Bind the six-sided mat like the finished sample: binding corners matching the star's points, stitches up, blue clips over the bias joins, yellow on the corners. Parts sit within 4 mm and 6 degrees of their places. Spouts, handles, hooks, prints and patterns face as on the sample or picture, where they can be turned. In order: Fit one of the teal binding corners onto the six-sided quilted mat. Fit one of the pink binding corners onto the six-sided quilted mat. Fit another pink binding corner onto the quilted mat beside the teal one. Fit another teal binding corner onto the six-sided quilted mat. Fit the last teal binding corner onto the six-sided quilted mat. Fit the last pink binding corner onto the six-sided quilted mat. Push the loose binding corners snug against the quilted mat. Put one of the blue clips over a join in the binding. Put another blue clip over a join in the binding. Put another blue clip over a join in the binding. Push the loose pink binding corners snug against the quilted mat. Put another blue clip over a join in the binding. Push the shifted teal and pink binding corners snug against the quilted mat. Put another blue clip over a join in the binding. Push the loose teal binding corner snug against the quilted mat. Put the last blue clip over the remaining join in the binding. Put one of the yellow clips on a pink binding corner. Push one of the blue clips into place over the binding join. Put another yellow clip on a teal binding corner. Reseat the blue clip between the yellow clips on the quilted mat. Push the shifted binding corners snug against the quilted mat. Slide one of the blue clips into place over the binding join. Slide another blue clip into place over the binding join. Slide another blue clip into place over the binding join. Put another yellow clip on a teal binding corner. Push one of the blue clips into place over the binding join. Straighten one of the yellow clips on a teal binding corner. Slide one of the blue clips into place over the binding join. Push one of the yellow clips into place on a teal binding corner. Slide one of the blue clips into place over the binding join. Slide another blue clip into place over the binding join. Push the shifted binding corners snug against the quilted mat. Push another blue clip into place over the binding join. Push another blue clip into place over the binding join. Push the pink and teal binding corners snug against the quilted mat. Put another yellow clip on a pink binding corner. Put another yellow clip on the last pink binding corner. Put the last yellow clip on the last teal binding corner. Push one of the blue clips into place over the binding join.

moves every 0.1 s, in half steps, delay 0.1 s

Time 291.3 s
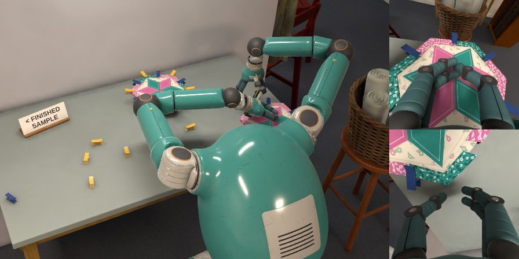C542 R569825668500600500402500479027t500477646i512522647m488522647e641757649 L591822637577556530544487411000t500511644i512498646m488505639e472793606

hold
Rt500502499i500498499m500498499
Rt500509497i500493498m500493498
Rt500503499i500498499m500498499
Rt500509497i500493498m500493498
Rt500498502i500500501m500500501
Rt500503500i500497500m500498500
Rt500496502i500502501m500502501
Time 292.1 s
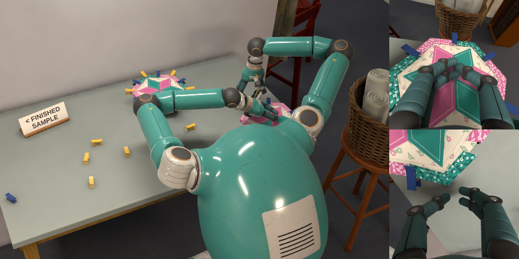C542 R570825668500600500402500480018t500482645i512517646m488517646e641757649 L591822637577556530544487411000t500511644i512498646m488505639e472793606

Ri500501501m500501501
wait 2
R505502497500506500500
R510502493500510500500
R514502488498514501500e513496491
R513500486498514501500
